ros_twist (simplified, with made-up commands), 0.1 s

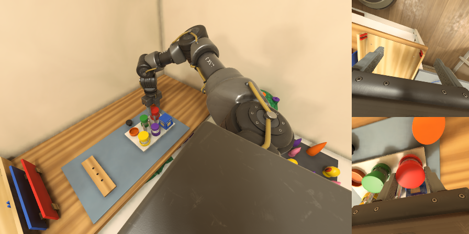R 541 -456 883, 0 0 -100, -9 -100 0, 58. L 334 476 1081, 0 0 -100, 0 100 0, 110. Base. Head -54 48. Camera 96 -64 1456, 39 -55 -74, -81 -58 0

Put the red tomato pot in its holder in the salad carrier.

right_twist: {linear: {x: 0.000, y: 0.000, z: 0.000}, angular: {x: 0.00, y: 0.00, z: 0.00}}
right_gripper: {position: 0.068}
left_twist: {linear: {x: 0.000, y: 0.000, z: 0.000}, angular: {x: 0.00, y: 0.00, z: 0.00}}
left_gripper: {position: 0.110}
cmd_vel: {linear: {x: 0.000, y: 0.000}, angular: {z: 0.00}}
head: {pan: 0.00, tilt: 0.00}
